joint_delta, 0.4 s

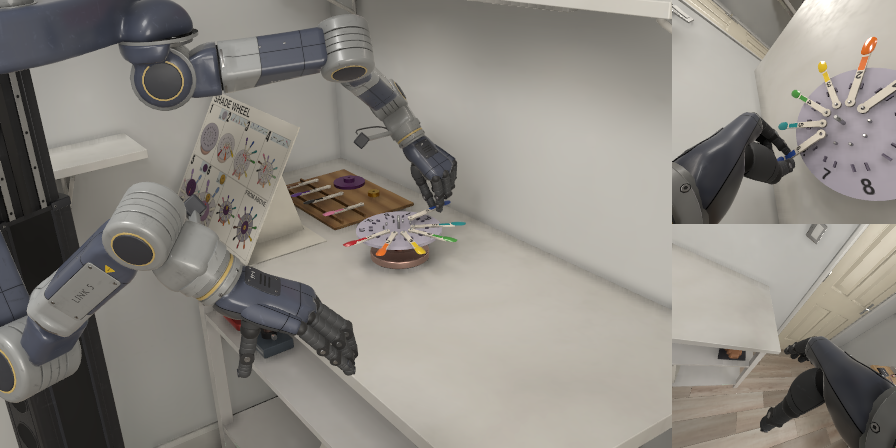R joints 2 42 -9 87 31 -92 -19, 568 -68 1009, 1 13 -99, 77 63 9, 96, tips 15 -12 123, 21 106 124, 4 106 125, -13 107 122, -28 104 102. L joints 46 91 125 64 110 76 39, 334 652 886, 6 20 -98, -95 30 0, 0, tips 15 -35 124, 16 -56 126, 6 -43 67, -10 -40 59, -21 -39 55. Torso joints 616. Base. Camera 1067 -600 1496, -57 71 -41, 80 60 -7

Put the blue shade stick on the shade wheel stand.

L503490506497508497486500t501494498i501506498m500500500r500500499l500500500 B500500500
